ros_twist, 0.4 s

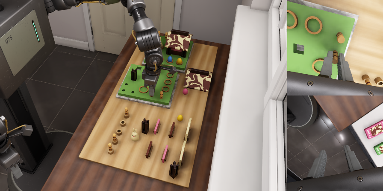R 339 -415 210, 0 0 -100, 94 -34 0, 40. L 596 171 70, 0 0 -100, 7 -100 0, 12. Camera 857 -702 1006, -22 65 -73, 94 33 0

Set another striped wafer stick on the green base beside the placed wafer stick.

right_twist: {linear: {x: 0.000, y: 0.000, z: 0.000}, angular: {x: 0.00, y: 0.00, z: 0.00}}
right_gripper: {position: 0.040}
left_twist: {linear: {x: 0.001, y: -0.001, z: 0.001}, angular: {x: 0.02, y: 0.01, z: 0.00}}
left_gripper: {position: 0.024}
